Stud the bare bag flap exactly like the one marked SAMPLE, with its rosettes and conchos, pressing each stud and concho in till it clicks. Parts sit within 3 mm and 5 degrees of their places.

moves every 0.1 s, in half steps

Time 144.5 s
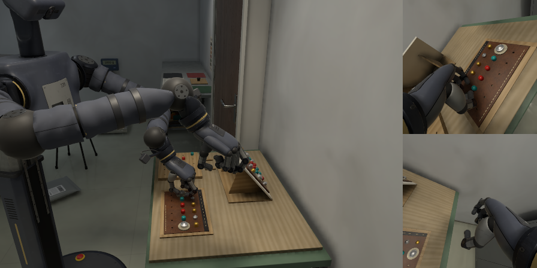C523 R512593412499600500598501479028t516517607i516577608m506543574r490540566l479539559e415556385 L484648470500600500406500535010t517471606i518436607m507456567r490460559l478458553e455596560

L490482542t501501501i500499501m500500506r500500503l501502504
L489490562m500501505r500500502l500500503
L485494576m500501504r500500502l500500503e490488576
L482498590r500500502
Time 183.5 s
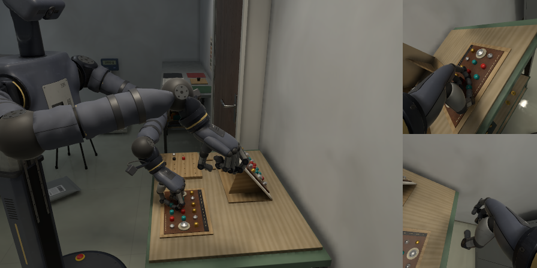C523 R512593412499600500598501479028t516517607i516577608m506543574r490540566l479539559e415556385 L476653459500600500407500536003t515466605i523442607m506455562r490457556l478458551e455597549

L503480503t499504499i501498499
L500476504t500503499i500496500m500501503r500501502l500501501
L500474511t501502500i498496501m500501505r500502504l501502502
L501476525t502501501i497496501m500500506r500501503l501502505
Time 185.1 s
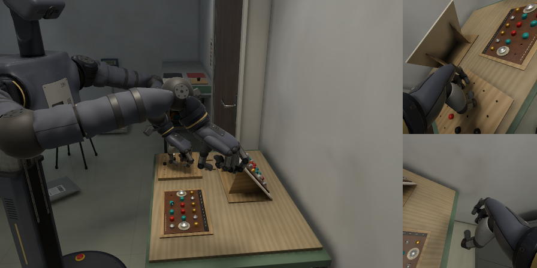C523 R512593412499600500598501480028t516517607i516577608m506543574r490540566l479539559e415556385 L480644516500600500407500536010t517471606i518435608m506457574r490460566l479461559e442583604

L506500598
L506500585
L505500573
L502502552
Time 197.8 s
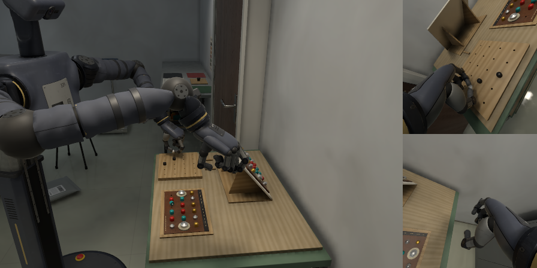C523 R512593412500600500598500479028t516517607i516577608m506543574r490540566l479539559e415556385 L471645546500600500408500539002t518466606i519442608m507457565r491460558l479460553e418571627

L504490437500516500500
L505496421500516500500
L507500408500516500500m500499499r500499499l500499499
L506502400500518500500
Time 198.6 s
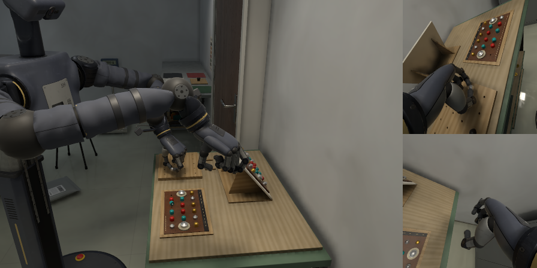C523 R512593412499600500598500479028t516517607i516577608m506543574r490540566l479539559e415556385 L474645504499600501422499562003t518466606i519442608m507455563r490457556l478458551e445583601

L504502396499518498500e547520414
L505502398499516498500e543514414
L505502411500516500500
L504502424498514501500
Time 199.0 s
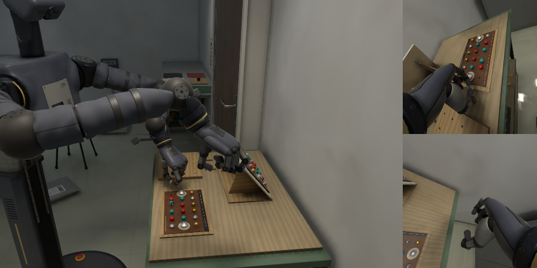C523 R512593412499600500598500479028t516517607i516577608m506543574r490540566l479539559e415556385 L475646483499600501430499572003t518466606i519442608m507455563r490457556l478458550e454586583

L503504445497508499500
L502506465499504498500
L501506480
L500508489
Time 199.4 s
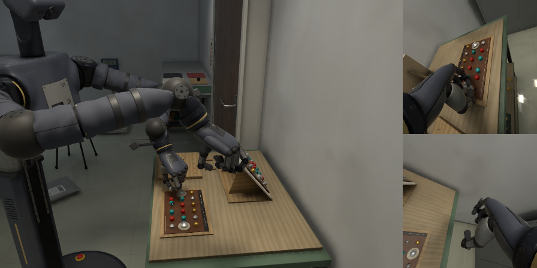C523 R512593412499600500598500479028t516517607i516577608m506543574r490540566l479539559e415556385 L475647476500600501433499574003t518466606i519442608m507455563r490457556l478458550e456588575

L499510496
L500510500
L501508502
hold
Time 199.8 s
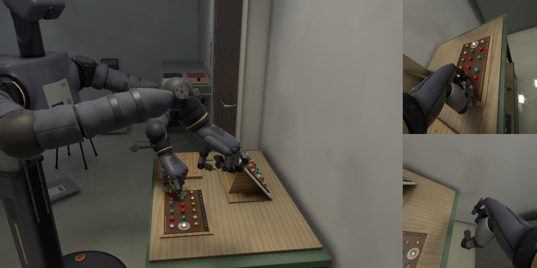C523 R512593412499600500598500479028t516517607i516577608m506543574r490540566l479539559e415556385 L475649476500600501433500574003t518466606i519442608m507455563r490457556l478458550e456589574

hold
hold
L498508501
L499514503
L499514503
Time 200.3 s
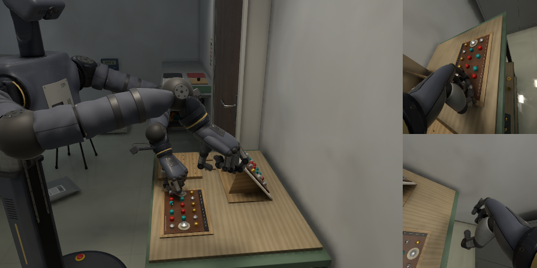C523 R512593412499600500598500479028t516517607i516577608m506543574r490540566l479539559e415556385 L475651476500600500432500574003t518466606i519442608m507455563r490457556l478458550e455590574

L501512502
L500508500
L498506501
hold
hold
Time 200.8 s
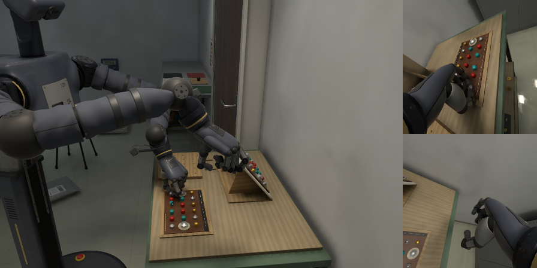C523 R512593412500600500598500479028t516517607i516577608m506543574r490540566l479539559e415556385 L475652476500600500433500574002t518466606i519442608m507455563r490457556l478458550e455591574

hold
L500514500t501490496i501512493
L498524501t502490495i502512492
L499524503
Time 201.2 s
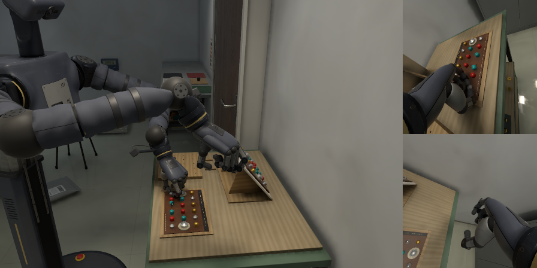C523 R512592413500600500598500480028t516517607i516577608m506543574r490540566l479539559e415556385 L475653476501600500432501574003t519466605i521442607m507455563r490457556l478458550e454592574

L498524501t501489495i502512494
hold
hold
hold
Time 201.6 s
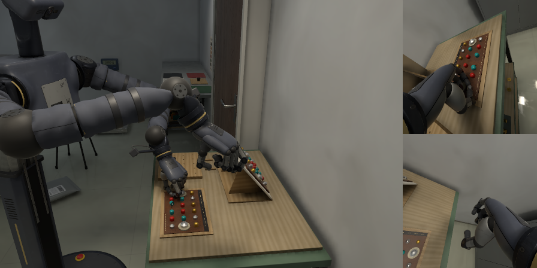C523 R512592412500600500598500480028t516517607i516577608m506543574r490540566l479539559e415556385 L475653476501600499433501574003t516466605i518442607m507455563r490457556l478458550e454592574

hold
L501512502t502492496i502509496e503494497
L501502502503500503500t501497499i501503499
L501498502t500501500i500499500
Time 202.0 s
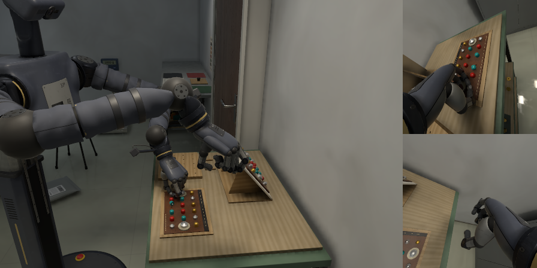C523 R512593412499600500598500479028t516517607i516577608m506543574r490540566l479539559e415556385 L475653476500600500433500574003t517466605i519442607m507455563r490457556l478458550e455591574

L500496500t499503500i499498500
L500488500t499504501i499497499
L500480500t499503500i499497500
L500474500500494500500t500501500i499497500m500501502r500501502l500501501
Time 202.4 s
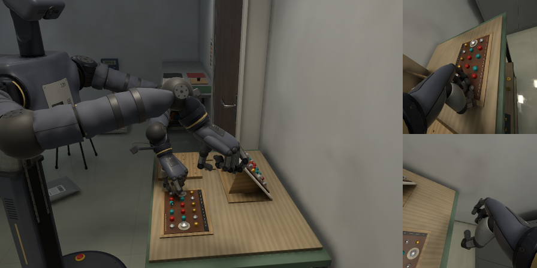C523 R512593412499600500598500479028t516517607i516577608m506543574r490540566l479539559e415556385 L475650476500600500432500574009t516470606i518438607m507455563r490457556l478458551e455590574

L499474498498488501500t501501500i500497501m500501506r500502504l500501503
L500476494496482501500r500501503l501502506
L500482494496476500500m500500506r500501506l500501504
L498490490496470500500m500500506
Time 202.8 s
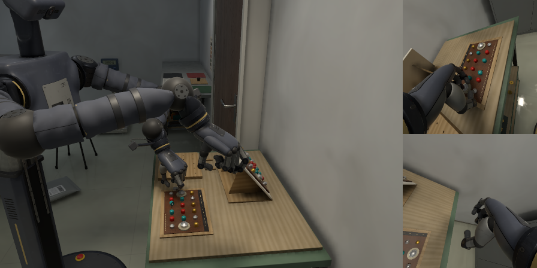C523 R512593412499600500598500479028t516517607i516577608m506543574r490540566l479539559e415556385 L475645475500600497422501562010t517471606i518436608m507456570r490459562l478460556e455590573

L500494487496466501500r500500504l500500502
L501498485496464501500r500500502e500516466
L500500483496464501500r500500502e501514463
L498500482494464502500l500500502
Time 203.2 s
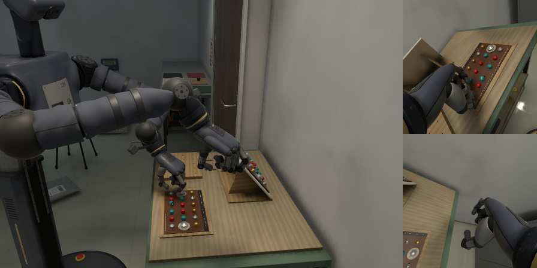C523 R512593412499600500598501479028t516517607i516577608m506543574r490540566l479539559e415556385 L475645471499600494408502539010t517471606i518436608m507456574r490459565l478460558e455594566

L498500482494464502500
L500500483496464500500
L500500483496466500500r500501501l501501501
L500500483496466501500
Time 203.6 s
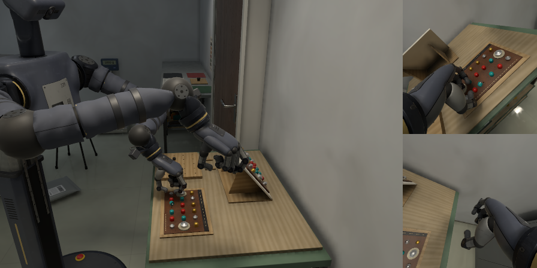C523 R512593412499600500598500479028t516517607i516577608m506543574r490540566l479539559e415556385 L475645467501599489401502513010t517471606i518436608m507456574r490460566l479461559e454599558

L500500483496464501500e495510457
L498500482496464501500
L498500482496466501500
L499500485496470501500
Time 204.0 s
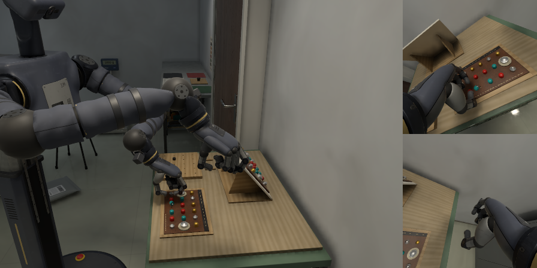C523 R512593412499600500598500479028t516517607i516577608m506543574r490540566l479539559e415556385 L475645463502599487401500486010t517471606i518436608m507456574r490460566l479461560e452601548

L500500487496474500500
L498502490496482500500
L500504494498490501500
L501506497
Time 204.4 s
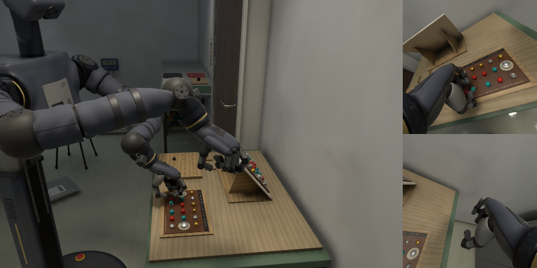C523 R512593412499600500598500479028t516517607i516577608m506543574r490540566l479539559e415556385 L475645461504599485403500475010t517471606i518436608m507456574r490460566l479461560e450603543

L500508500500498500500
L500510500
L500508500
L500506500
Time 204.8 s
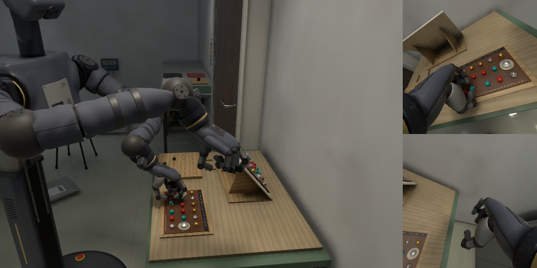C523 R512593412499600500598500479028t516517607i516577608m506543574r490540566l479539559e415556385 L475647461504599485403500474010t517471606i518436608m507456574r490460566l479461560e450604543

L500504500
hold
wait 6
L503504503
L506510504
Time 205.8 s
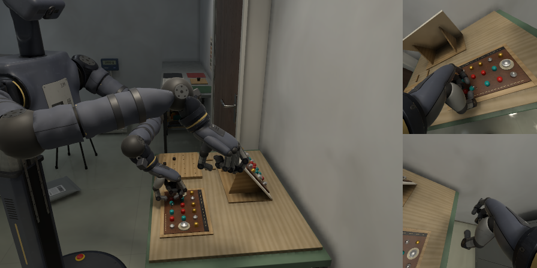C523 R512593412499600500598500479028t516517607i516577608m506543574r490540566l479539559e415556385 L475648461504599485403500474010t517471606i518436608m507456574r490460566l479461560e449604543

L504516505
L501516504
L500514500
L500512500
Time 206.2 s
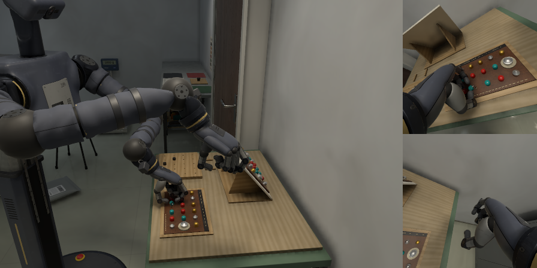C523 R512593412499600500598500479028t516517607i516577608m506543574r490540566l479539559e415556385 L476651462504599485403500474010t517471606i518436608m507456574r490460566l479461560e449606544

L500508500
L500506500e504496500
hold
hold
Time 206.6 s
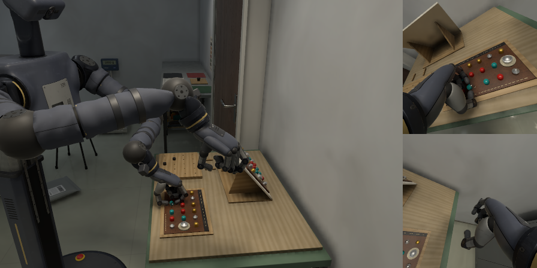C523 R512593412499600500598501479028t516517607i516577608m506543574r490540566l479539559e415556385 L476653462504599485403500474010t517471606i518436608m507456574r490460566l479461560e449605544

hold
Lt501496500i500505500
hold
Lt500496500i500505500
Li501505500
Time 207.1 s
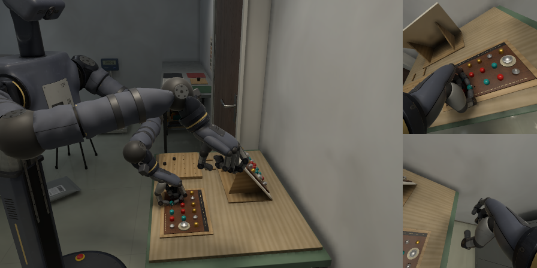C523 R512593412499600500598500479028t516517607i516577608m506543574r490540566l479539559e415556385 L476653462504599485403500474004t518467606i518440608m507456574r490460566l479461560e449605544

Lt500501500i500502499
Lt501497498i501504497m500500498r500500498l500500498
Lt501493496i501507495m500500497r500500497
Lt501492496m500500497r500500497l501500497
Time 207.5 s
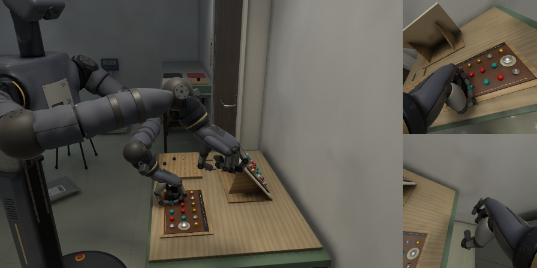C523 R512593412499600500598500479028t516517607i516577608m506543574r490540566l479539559e415556385 L476653462504599485403500474003t518467605i518442607m507456572r490460565l479461558e449605544

Lt501491497i501508497m500500497r500500497
Lt501492497m500500497r500500497l501499497
Lt501495498i501505498m500500497r500500497
Lt501497499i501503499m500500497r500500497l500500498
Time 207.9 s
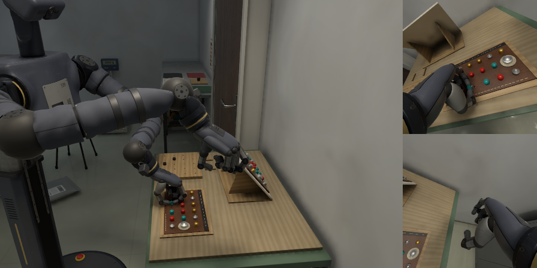C523 R512593412499600500598500479028t516517607i516577608m506543574r490540566l479539559e415556385 L476653462504599485403500474002t517466606i518442607m507456568r490460561l479460555e449605544

Lm500500497r500500497l500500498
Lm500500497l500500498
Lr500499498l500499498
hold
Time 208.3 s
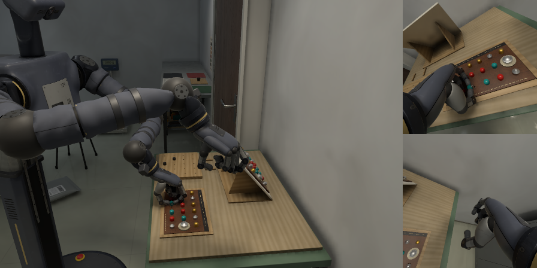C523 R512593412499600500598500479028t516517607i516577608m506543574r490540566l479539559e415556385 L476653462504599485403500474002t518466606i519442608m507456565r491460558l479460552e449605544

L500496500
L500490500i500504498m500499499r499498499l500499500
L500484500
L500480500
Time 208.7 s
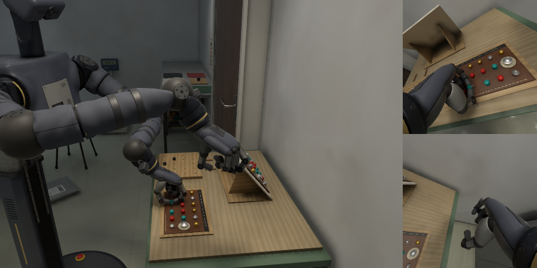C523 R512593412499600500598501479028t516517607i516577608m506543574r490540566l479539559e415556385 L476651462504599485403500474003t518466606i518442608m507455564r490458557l478459552e449605544

L498480501
L498480501
L501484502
L502490499
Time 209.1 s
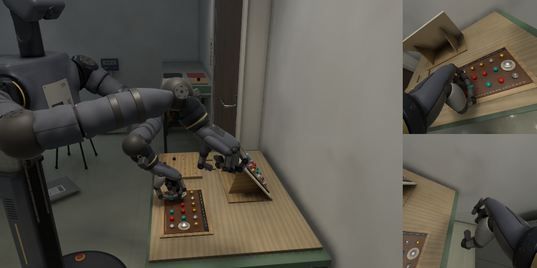C523 R512593412499600500598500479028t516517607i516577608m506543574r490540566l479539559e415556385 L475647462504599485403500474003t518466606i518442608m507455563r490458557l478459552e450604544

L500496500
L500498500
hold
hold
L500494500504504499500
